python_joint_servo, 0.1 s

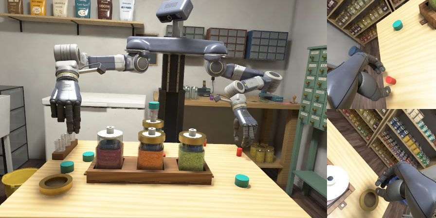R joints 53 88 -83 61 91 -58 -11, 646 -350 996, 0 0 -100, 95 30 0, 3, tips 15 40 125, 24 56 126, 6 59 125, -10 40 66, -21 39 59. L joints 79 76 -112 128 30 -70 77, 396 259 885, -1 -1 -100, -97 -24 1, 40, tips 15 -19 124, 23 -74 126, 6 -75 125, -10 -40 66, -21 -39 59. Torso joints 571. Base. Camera 1277 -132 1187, -98 6 -19, 5 100 5
right.servo_j([0.918, 1.529, -1.447, 1.070, 1.583, -1.017, -0.186])
right.gripper.move(0.003)
right.move_thumb(0.015, 0.040, 0.125)
right.move_index(0.024, 0.056, 0.126)
right.move_middle(0.006, 0.059, 0.125)
right.move_ring(-0.010, 0.040, 0.066)
right.move_little(-0.021, 0.039, 0.059)
left.servo_j([1.371, 1.333, -1.956, 2.234, 0.519, -1.213, 1.343])
left.gripper.move(0.040)
left.move_thumb(0.015, -0.019, 0.124)
left.move_index(0.023, -0.074, 0.126)
left.move_middle(0.006, -0.075, 0.125)
left.move_ring(-0.010, -0.040, 0.066)
left.move_little(-0.021, -0.039, 0.059)
torso.move(0.571)
base.move(0.000, 0.000, 0.000)

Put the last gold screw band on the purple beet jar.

right.servo_j([0.918, 1.529, -1.454, 1.074, 1.569, -1.009, -0.156])
right.gripper.move(0.006)
right.move_thumb(0.015, 0.034, 0.125)
right.move_index(0.024, 0.060, 0.126)
right.move_middle(0.006, 0.062, 0.125)
left.gripper.move(0.041)
left.move_ring(-0.010, -0.040, 0.065)
